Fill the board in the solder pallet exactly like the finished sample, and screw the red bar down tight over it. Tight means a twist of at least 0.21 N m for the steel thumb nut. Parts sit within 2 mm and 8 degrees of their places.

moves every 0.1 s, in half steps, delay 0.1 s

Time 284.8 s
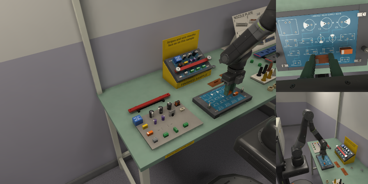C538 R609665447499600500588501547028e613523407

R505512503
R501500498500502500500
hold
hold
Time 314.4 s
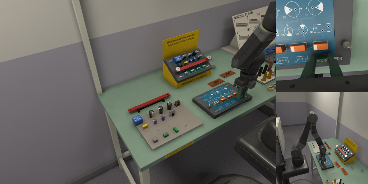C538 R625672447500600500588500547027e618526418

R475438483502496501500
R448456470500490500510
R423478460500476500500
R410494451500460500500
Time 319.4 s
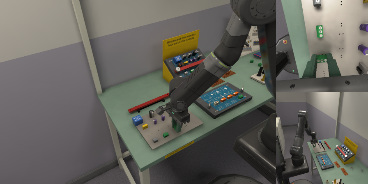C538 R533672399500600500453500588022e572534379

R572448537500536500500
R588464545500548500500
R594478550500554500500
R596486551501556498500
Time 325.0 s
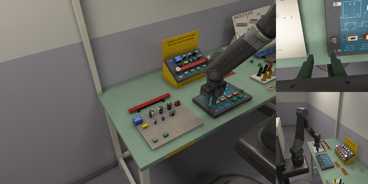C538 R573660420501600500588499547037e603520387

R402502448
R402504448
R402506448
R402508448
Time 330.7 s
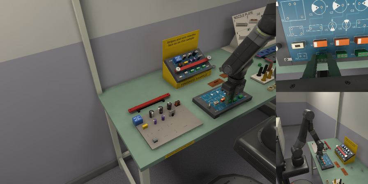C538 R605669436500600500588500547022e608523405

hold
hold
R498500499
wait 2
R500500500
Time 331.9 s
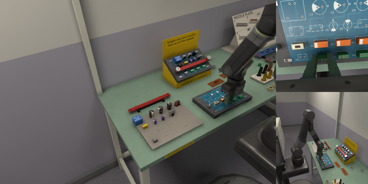C538 R605671436500600500588500547022e607524407

R500504500
hold
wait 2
R501502498
R501506498500500500510
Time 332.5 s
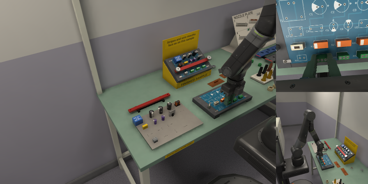C538 R605671436500600500588500547022e606525408

R501506498500500500505
R500502500
hold
hold
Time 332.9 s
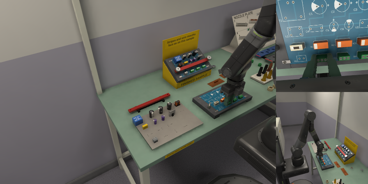C538 R605672436500600500588500547027e605525409

hold
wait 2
R501468498
R495440494500500500507
R464442478
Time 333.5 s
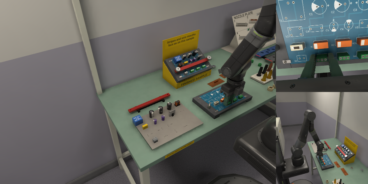C538 R605670436500600500588500547027e607524406

R428462461
R407478451
R404488449
R405494448
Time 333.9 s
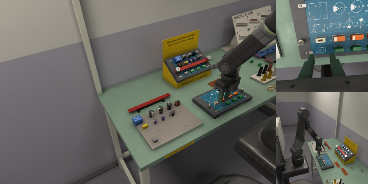C538 R592661429500600501588499547034e610519392

R402496448
R402498448
R402500448
R402500448
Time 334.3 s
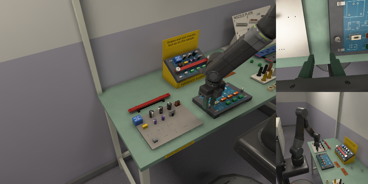C538 R571659419501600501588499547034e602520386

R402500448
R402500448
R402502448
R403504446
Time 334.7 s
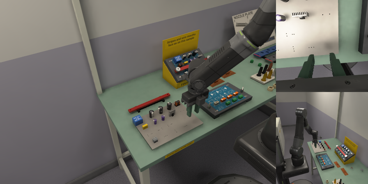C538 R550659408500600501588499547034e592523381

R402506448
R404508449
R406510450
R407514449
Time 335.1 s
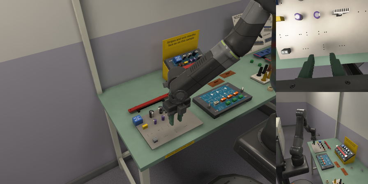C538 R528661397501600501588499547034e581528376

R412522452
R431534463
R455540477
R479526488
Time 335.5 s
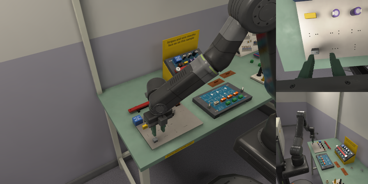C538 R510666387501600501588499547034e568537371

hold
R503498499499500502500
hold
R502502501
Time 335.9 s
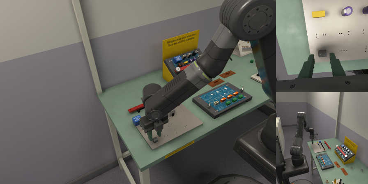C538 R507669386500600500588500547034e564539370

R502516501
R503528499
R503528499
R502522501
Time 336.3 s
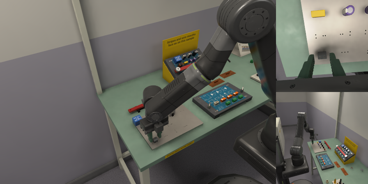C538 R507672386500600500588500547034e562541370

R502512501
hold
R503498499
R503498499500500500466
hold
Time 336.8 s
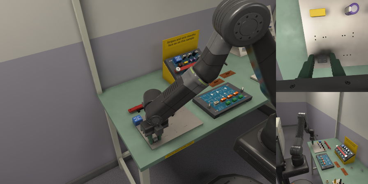C538 R507676386500600500588500547034e560543370

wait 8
R503498499
hold
hold
hold
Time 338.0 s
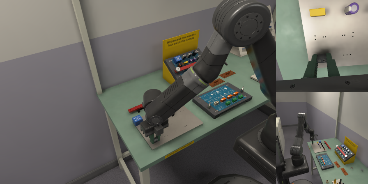C538 R507676386500600500588500547019e561543370

R503488502
R508476503
R529458515
R554446527
R578452541
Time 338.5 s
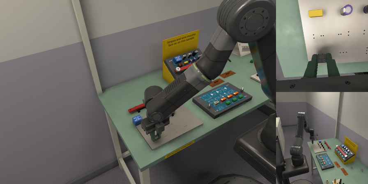C538 R509671387500600500588500547019e565539371

R593470549
R599482553
R599488553
R601492551
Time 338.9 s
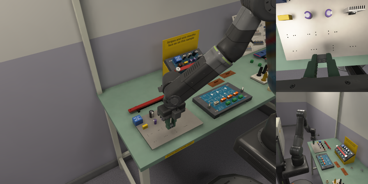C538 R528663396500600500588501547019e579530376

R602494553
R601496554
R601498554
R601500554
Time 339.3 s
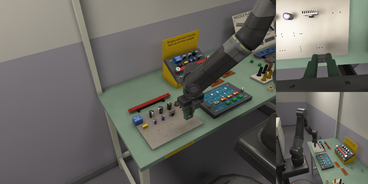C538 R550662407499600500588501547019e590524382

R602502553
R601504554
R601506554
R599508553
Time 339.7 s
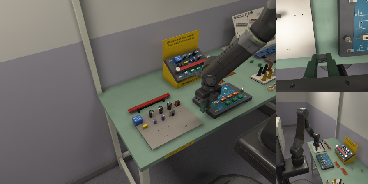C538 R572663418499600499588501547019e599521388

R596514551
R577526543
R553534529
R526524515
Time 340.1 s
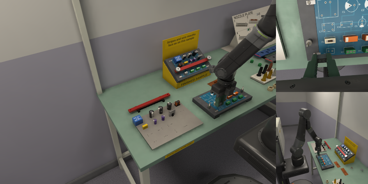C538 R591666428499600499588501547019e604522397

hold
hold
hold
hold
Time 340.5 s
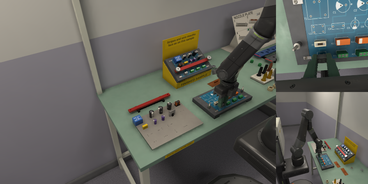C538 R595669430500600500588500547019e602523401

hold
R500500500
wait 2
R500504500
R501508498
R501510498
R500508500
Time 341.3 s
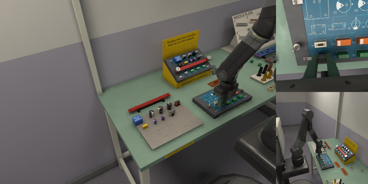C538 R594670430500600500588500547019e601524402

hold
hold
hold
R501504498
R501506498500500500510
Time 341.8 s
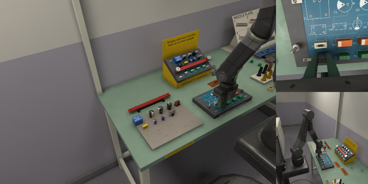C538 R594671430500600500588500547019e600525403

R500504500500500500505
hold
hold
hold
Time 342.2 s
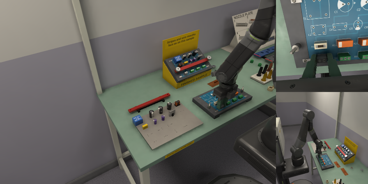C538 R594672430500600500588500547029e599525403

hold
hold
hold
R501468498
R498434499
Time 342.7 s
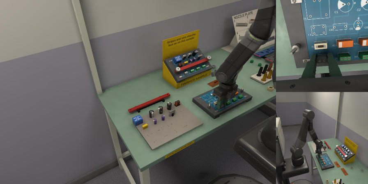C538 R594672430500600500588500547024e599525403

R483418493
R462426489500500500516
R431454480
R406484475
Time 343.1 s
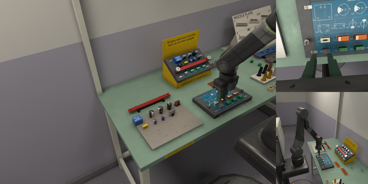C538 R590657429500600500588500547024e612518389

R395500472
R393502473
R394500471
R394500471
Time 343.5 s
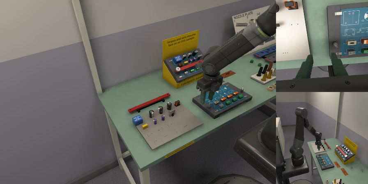C538 R569655424501600500588499547040e605520387

R395502472
R395502472
R395502472
R397502471
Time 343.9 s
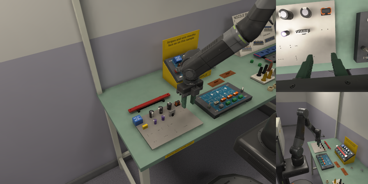C538 R546655418501600500588499547040e593524385

R397506471
R395508472
R397512474
R400516473
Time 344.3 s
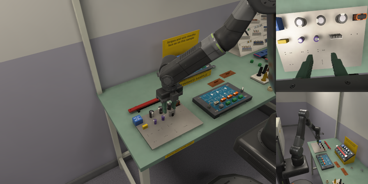C538 R523656413501600500588499547040e579530384

R403526473
R410536475
R435548482
R463550490
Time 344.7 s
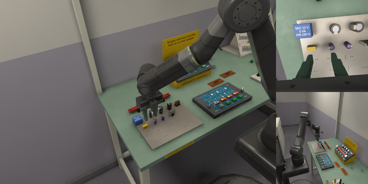C538 R501662407501600500588499547040e564540382

R486532495
R498510499
hold
hold
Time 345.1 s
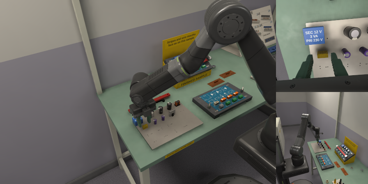C538 R496669406500600500588500547040e558546382

hold
hold
R504498498
R506496499
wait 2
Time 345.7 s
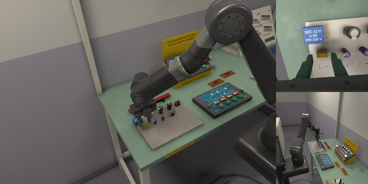C538 R496669406500600500588500547040e558545382

hold
R501516498
R501530498
R503532499
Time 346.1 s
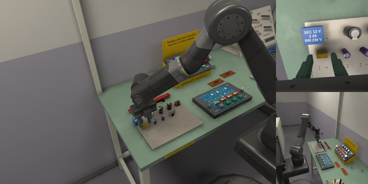C538 R496671406500600500588500547040e558546382

R503520499
R503510499
hold
hold
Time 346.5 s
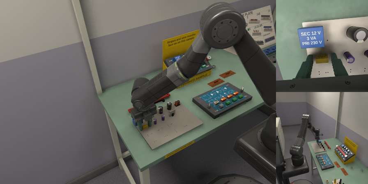C538 R496676406500600500588500547040e555549382

R503498499500500500460
hold
hold
hold
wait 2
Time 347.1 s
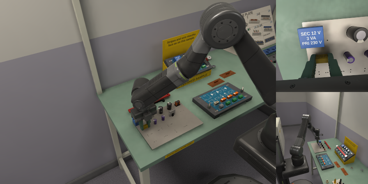C538 R496676406500600500588500547025e555549382

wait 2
R502488501
R506474502
R523452509
R547438520
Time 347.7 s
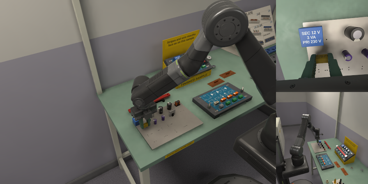C538 R497672406500600500588500547025e556547382

R574446533
R594468542
R602484545
R604492546
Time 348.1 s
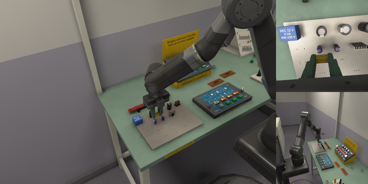C538 R514663414500600500588500547025e569537385

R604498546
R604498546
R605498545
R605498545
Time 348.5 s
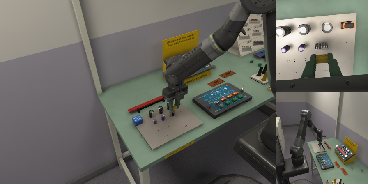C538 R536662423500600500588500547025e580530390

R604500546
R604500546
R606500548
R604502546
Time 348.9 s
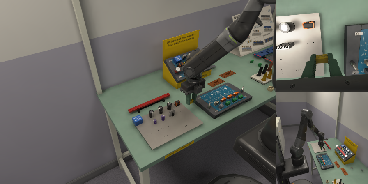C538 R558662433500600500588501547025e590526395

R604504546
R604504546
R604508546
R599514546
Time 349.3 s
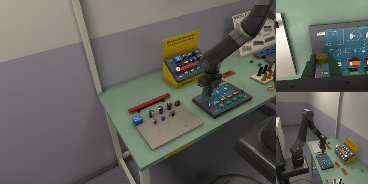C538 R581663442499600500588501547025e600524401

R579524537
R554532524
R528524512
hold
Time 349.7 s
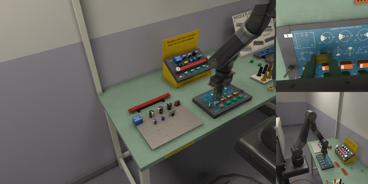C538 R596669449500600500588500547025e604526410

hold
hold
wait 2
R498500499
hold
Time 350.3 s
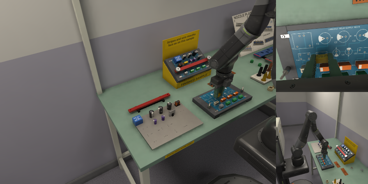C538 R596669449500600500588500547025e604527411

hold
hold
R501502498
R501506498
R501508498
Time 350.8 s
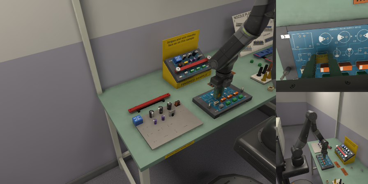C538 R596670449500600500588500547025e604527412

R500508500
hold
hold
hold
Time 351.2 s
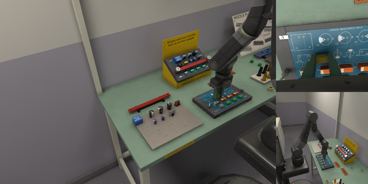C538 R596671449500600500588500547025e602528413

R501502498
R501506498500500500510
R501506498500500500505
hold
hold
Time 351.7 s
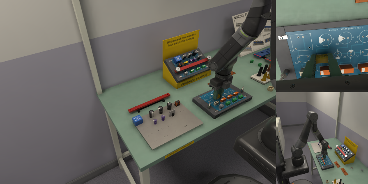C538 R596672449500600500588500547025e602528414

hold
hold
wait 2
R501478498
R500456500
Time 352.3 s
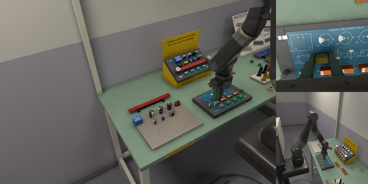C538 R596672449500600500588500547030e602528414

R494436498
R485426497500500500512
R457438492
R426462491
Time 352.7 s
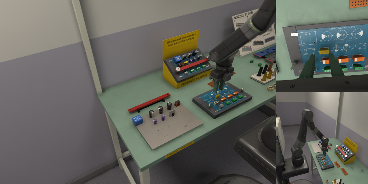C538 R593658449500600500588500547030e609522403

R406484489
R401496489
R401500489499500502500
R401502489
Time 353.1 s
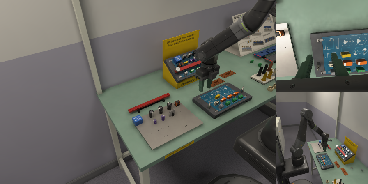C538 R573655447501600500588499547042e604522399

R401506489
R401512489
R407524488
R417538490
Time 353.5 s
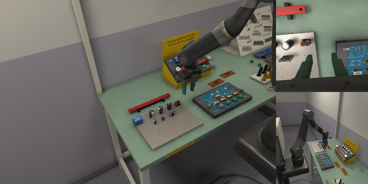C538 R552657445500600500588500547042e592527400

R444550493
R471550497
R491532499
R501510498
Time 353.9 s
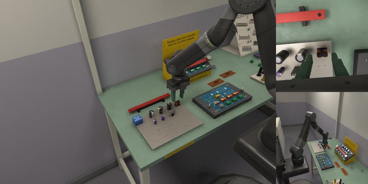C538 R541667444500600500588500547042e580534403

hold
hold
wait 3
R504498501
hold
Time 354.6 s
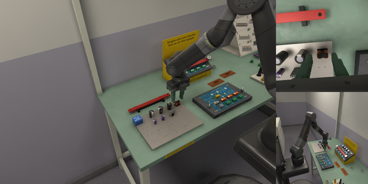C538 R541667444500600500588500547042e579535403

hold
hold
R502514497
R502530497
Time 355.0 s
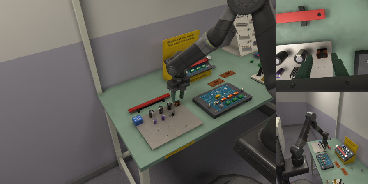C538 R541668444500600500588500547042e579535403

R504530498
R503520499
R503510499
R503504499
